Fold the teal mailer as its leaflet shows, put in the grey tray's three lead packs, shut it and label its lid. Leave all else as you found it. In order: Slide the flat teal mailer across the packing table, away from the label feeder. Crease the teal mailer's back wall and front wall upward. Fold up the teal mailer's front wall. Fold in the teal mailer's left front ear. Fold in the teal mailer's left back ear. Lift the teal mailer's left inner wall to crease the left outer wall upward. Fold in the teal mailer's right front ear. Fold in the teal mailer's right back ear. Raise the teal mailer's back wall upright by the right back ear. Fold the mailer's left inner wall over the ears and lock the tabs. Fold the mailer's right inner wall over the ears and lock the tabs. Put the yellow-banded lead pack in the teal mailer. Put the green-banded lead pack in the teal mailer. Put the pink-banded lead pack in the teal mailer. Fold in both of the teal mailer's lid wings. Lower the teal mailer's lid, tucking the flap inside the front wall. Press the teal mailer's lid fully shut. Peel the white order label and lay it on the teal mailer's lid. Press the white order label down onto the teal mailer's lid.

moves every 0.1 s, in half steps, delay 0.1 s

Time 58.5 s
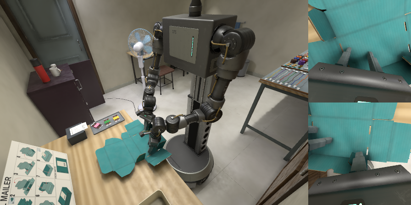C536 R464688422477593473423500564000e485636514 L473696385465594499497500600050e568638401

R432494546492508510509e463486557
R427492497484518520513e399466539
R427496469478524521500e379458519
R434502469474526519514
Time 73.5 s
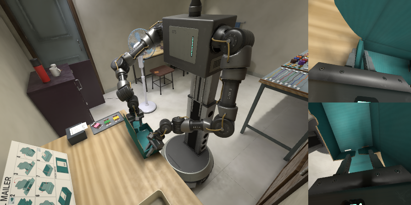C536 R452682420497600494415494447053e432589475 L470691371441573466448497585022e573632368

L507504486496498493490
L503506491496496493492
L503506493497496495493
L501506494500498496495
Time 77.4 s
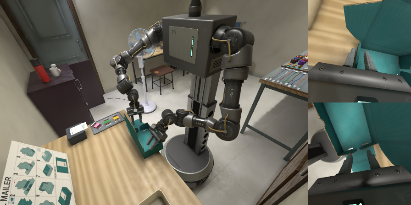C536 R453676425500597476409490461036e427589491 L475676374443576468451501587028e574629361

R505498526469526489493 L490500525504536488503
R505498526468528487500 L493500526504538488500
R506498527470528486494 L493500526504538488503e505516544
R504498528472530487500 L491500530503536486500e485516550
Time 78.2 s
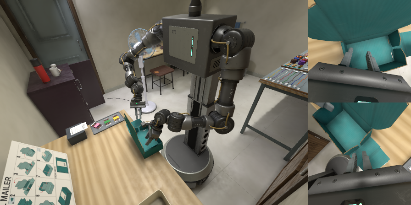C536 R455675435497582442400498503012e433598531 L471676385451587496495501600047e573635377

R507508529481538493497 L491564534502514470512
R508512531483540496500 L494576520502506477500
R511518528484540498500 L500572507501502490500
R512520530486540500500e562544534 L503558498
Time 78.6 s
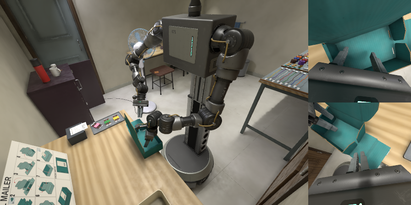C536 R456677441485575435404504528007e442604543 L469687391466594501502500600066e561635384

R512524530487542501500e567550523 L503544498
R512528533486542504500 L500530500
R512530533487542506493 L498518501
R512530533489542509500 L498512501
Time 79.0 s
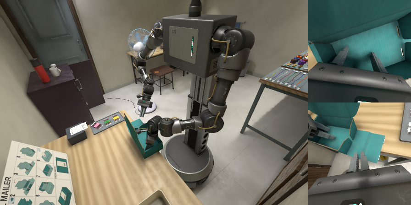C536 R458682447467569436415507552007e455613548 L469696390466594501503500600066e562634379

R511530531489542509500 L500510500
R510538530490540511500 L500512500
R507550526490538511500
R497576514496532512500e577550450
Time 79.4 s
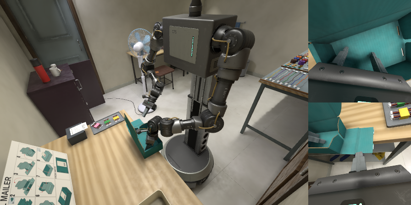C536 R461689454446562443431507572000e472623548 L469696390465594501503500600066e561634379

R484590498502522511500e556542435
R464570478507514507500e524530434 L502512499
R453532468508508505500e499516451
R460486476
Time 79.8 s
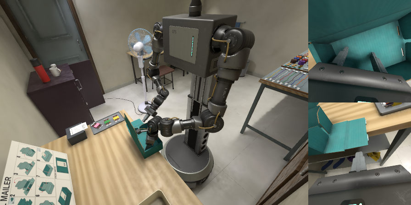C536 R457703453435559452442502582000e484631538 L469696390465594501503500600066e561634379

R481456489503502501500
R497438495
R502436489
R505438482
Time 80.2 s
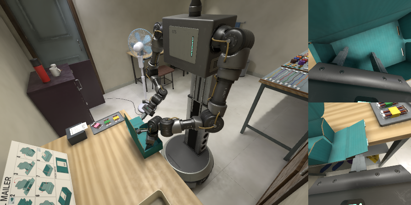C536 R454694451434559454443500582000e481631537 L469696390465594501503500600066e562634379

R508440476
R513444468e522510486
R517450463e544516483
R518454458e565522479
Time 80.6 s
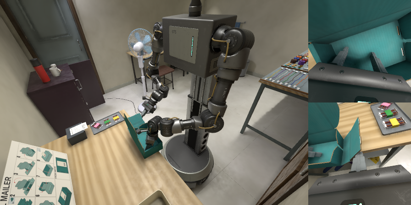C536 R456683446434559454443500582000e483632536 L469696390465594501502500600066e562634379

R517458453e572522472
R521464448e569522460
R521472448e569518455
R515484464e549512468
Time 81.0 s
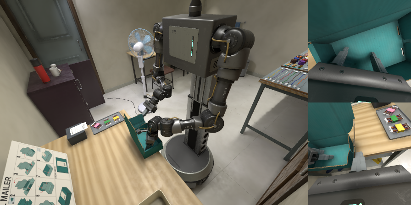C536 R460675437434559454443500582000e495636531 L469696390465594501502500600066e562634379

R503498491
R483522533
R466550569
R460576581
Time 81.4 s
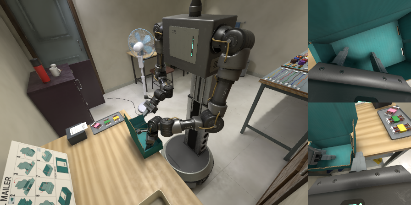C536 R459676438433559454443500582000e500637529 L469696390465594501502500600066e562634379

R466584577501500497500
R474556581505500490500
R476516585511500481500e447458577
R463490550516500473500e429464548
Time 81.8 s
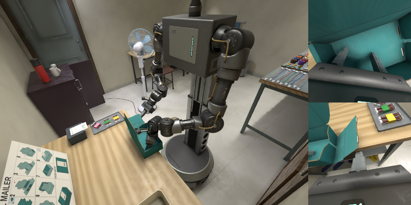C536 R453689454436562455444501583000e493632543 L469696390465594501502500600066e562634379

R444484503518502469500e420476504 Le497498492
R426480462519506471500
R418476446517506475500
R413476442514508481500 L502512499
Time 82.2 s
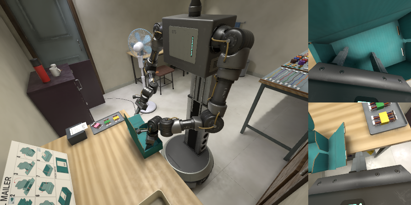C536 R442686455448578465446501584000e479626547 L469696390465594501502500600066e561634378

R411476448512508485500
R442484466
hold
hold
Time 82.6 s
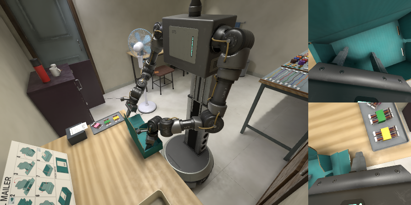C536 R428682446453584472450500586000e474628536 L469696390465594501502500600066e561634378

R501502497
hold
R502496484
R508486464502500499500
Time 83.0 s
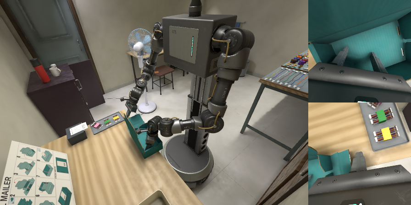C536 R428682446453584472449500586000e474629536 L469696390465594501502500600066e561634378

R514470448
R518460448500500500500
R526456445498500501500
R529460441498500504500
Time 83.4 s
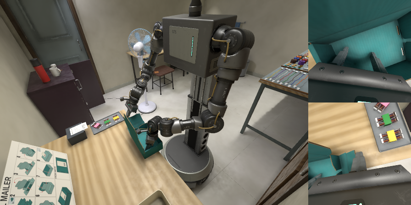C536 R431675438453584473450500586000e472629530 L469696390465594501502500600066e561634378

R530466440498500504500
R530470443498498504500
R531478444497498502510
R530484450498500504506 L501512502
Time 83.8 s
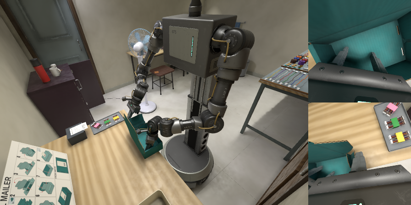C536 R437668427451582471449500586000e460625521 L469696390465594501502500600066e561634378

R529494453499502503518
R526500452498500504500
R522514457497500502540
R519530466498500504540
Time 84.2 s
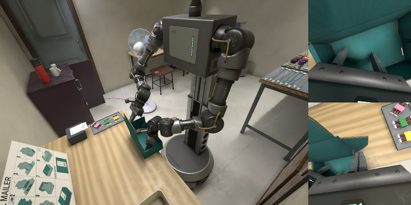C536 R443667418448580470450500586009e452621509 L469696390465594501502500600066e561634378

R514544477498500504538
R509550485498498504500 L503512501
R505552490498498504500
R502554496
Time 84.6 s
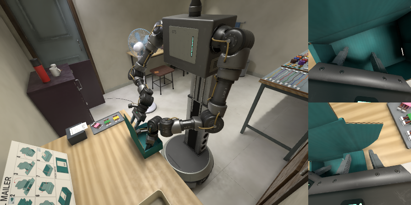C536 R445675413446578468450500586054e451619502 L469696390465594501502500600066e561634378

R501554497498500504492e507502488
R500550496496500505500e504500483
R500544493496498505486
R500540496499500503500
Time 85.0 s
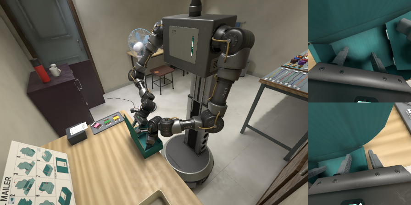C536 R446685412443575466449501586044e452620499 L469696390465594501502500600066e561633378

R497538499501500502496
R495538503
R496532505500498500490
R494518509
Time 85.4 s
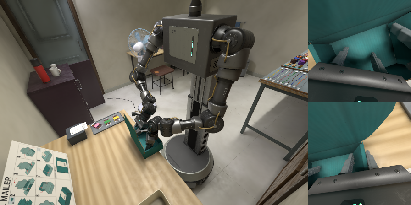C536 R445691413442574466450500586031e454621497 L469696390465594501502500600066e561634378

R495506508502500499490 L501512502
R492504513502500499490
R493502514503500498490
R493500512504500500490
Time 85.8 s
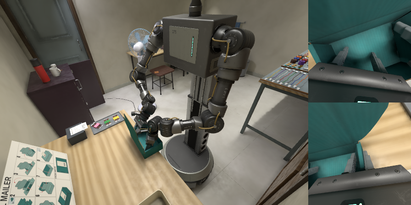C536 R444692414443574464449502586021e454622499 L469696390465594501502500600066e561634378

R495500508506502501490
R496502505506502501492
R498502501506500501495
R500502500503500501495
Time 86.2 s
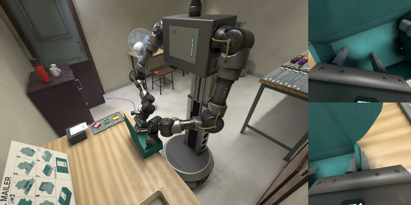C536 R444691415443574465450501586009e454621500 L469696390465594501502500600066e561634378

R500502500
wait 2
R500508500
R500514500500500500504
R500518500
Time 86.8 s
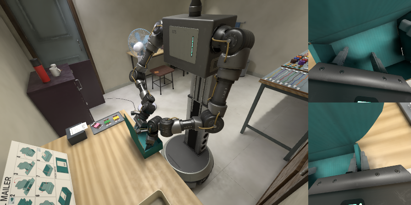C536 R444691415442574466450500586009e454621500 L469696390465594501502500600066e561634378

R500522500500500500507
R500526500
R500526500500500500509
R499526498500500500490
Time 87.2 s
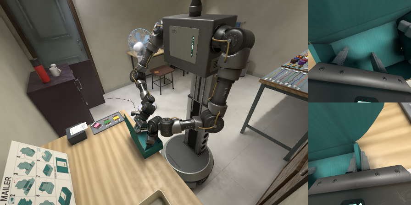C536 R444692415442574466449500586010e455622500 L469696390465594501502500600066e561633378

R499526498498500501511
R499528498
R499532498
R497530499499500503500
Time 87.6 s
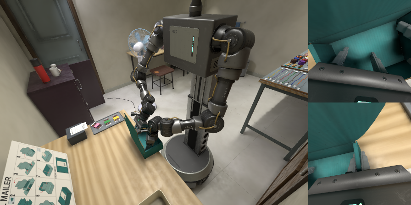C536 R444693415444575466449501586017e456622501 L469696390465594501502500600066e561633378

hold
hold
hold
hold
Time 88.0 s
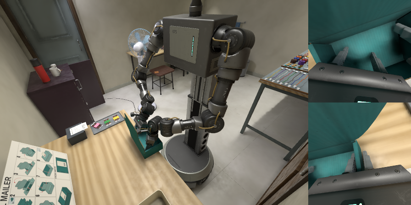C536 R444694415445577467449501586021e456623502 L469696390465594501502500600066e561634378

R494508499498500508503
R496490500
R501466502e468476487
R509440506
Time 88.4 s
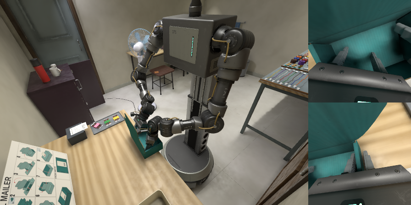C536 R445693415445577467449500586024e456623502 L469696390465594501502500600066e561634378

R519416511
R527414516
R520438513
hold
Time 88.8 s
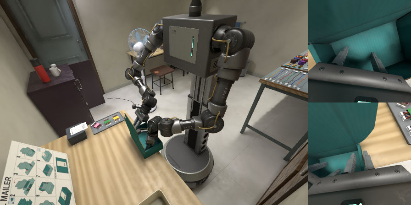C536 R449678418443575466449500586024e447616499 L469696390465594501502500600066e561634378

hold
hold
hold
R494472516500494500505 L501474502506492501474
R486446538501486497514 L501436502510484505460
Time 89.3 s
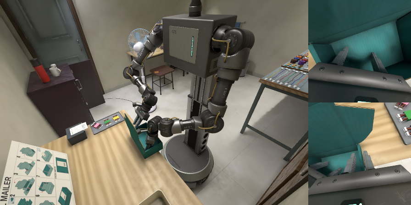C536 R449676418443575466449500586024e444613498 L469696390465594501502500600066e561634378

R476446566504480495500 L497400499515476509500
R472468582503476493525e512508662 L503396498514474510460
R462484582503482493500e545524673 L515412483509476513465
R451490568504488495500e561526646 L526432467503480515500
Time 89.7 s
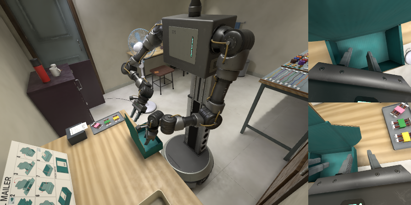C536 R445668428449577461439500580050e440610516 L469680390460592504489491599036e563636390

R442494554504496495513e563524605 L533448448499484517489
R430498550506500494500 L541458431495488522500
R418500550506506494512 L549466421491492523497
R412500555507510493500 L555468416484500523500
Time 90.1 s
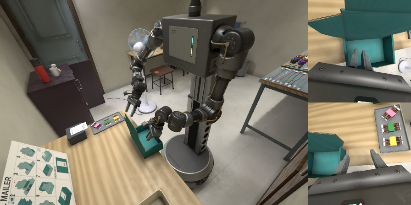C536 R435666440454580461436501577063e452615539 L475669382449586499479489597011e569638398

R408500557507512493513e488488510 L555466416481506522494
R405500559506512491500 L558468413482510524500e594492454
R405500556507510493513 L552470419484508523500e585490466
R407500555507510493500 L536480446489504516500e556490480
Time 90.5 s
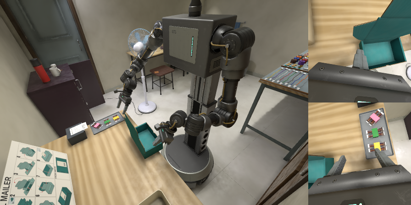C536 R417666452456583467441501581088e452613542 L486662365437577492483497598000e586638389

R414500551506510494500 Le526496493
R441500534504508495500 L502498496
hold
hold
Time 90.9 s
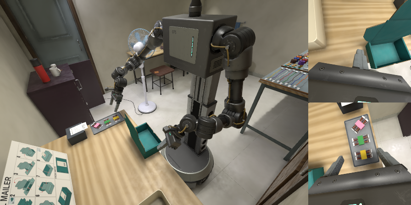C536 R401666461457586473447500585101e446608543 L490660358431572489485500599000e594637386

R502500499
hold
hold
hold
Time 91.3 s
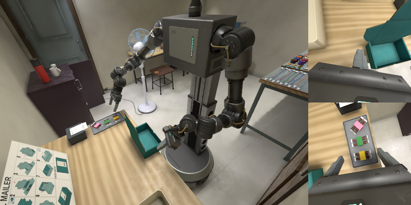C536 R401666461458587473447500585101e446608543 L490660358431572489485500599000e594637386

hold
R501502502 L501500502
hold
L501498502
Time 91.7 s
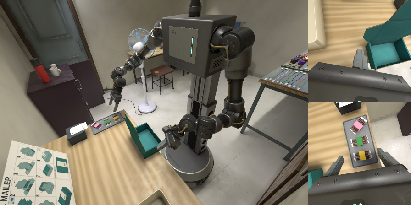C536 R401666461458587473447500585101e446608543 L490660358431572489485500599000e594637386

R501500502
hold
hold
R500504500 L500506500
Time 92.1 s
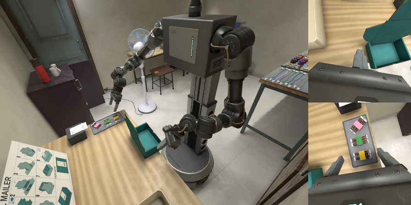C536 R401666462458587473447500585101e446608543 L490659359431572489485500599000e594637386

R500516500e500516500 L500518500e498516501
R502534499e500534500 L500536500e497534499
R502550499e503548501 L500550500e498548501
R499558498e504552502 L500558500e501550509
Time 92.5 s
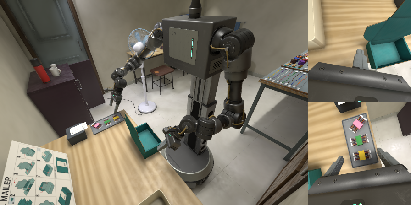C536 R401670462458587473447500585101e446611543 L490663359431572489485500599000e594640387

R498558501e504550502 L500558500e501548509
R501550502e503548501 L502550499e499548503
R501544502e500546500 L502544499e498546497
R500534500e496544498 L500536500e497546488
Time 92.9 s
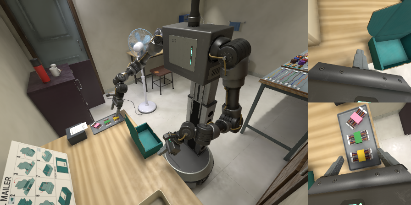C536 R401681462458587474447500585101e447621543 L490674358431572489485500599000e594649388

R499520498e494528499 Le497532488
Re497512499 L500506500
hold
hold
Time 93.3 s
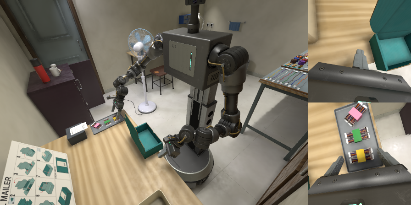C536 R401685461458587473447500585101e446627543 L490678358431572489485500599000e594656386

hold
hold
R497520499500496500500
R496538500500494500500
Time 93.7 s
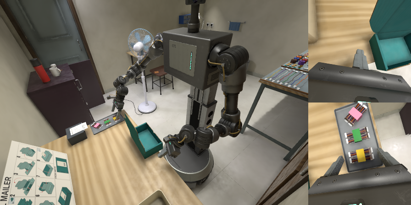C536 R401685461457587473447500585101e446627543 L490678359431572489485500599000e594655387

R497542502
R498530501500498500500
R502524499
R502522499
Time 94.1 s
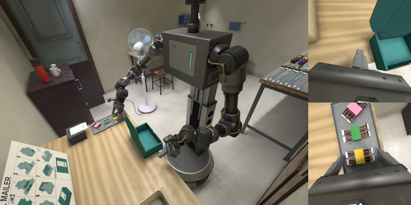C536 R400692462458587472445500583101e448628544 L490678359431572489485500599000e594655387

R501516502
hold
hold
R500500500500500500483
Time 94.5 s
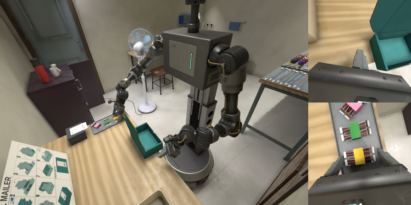C536 R400695462459587472444500583101e449629544 L490678358431572489485500599000e594655387

hold
R501500497
hold
hold
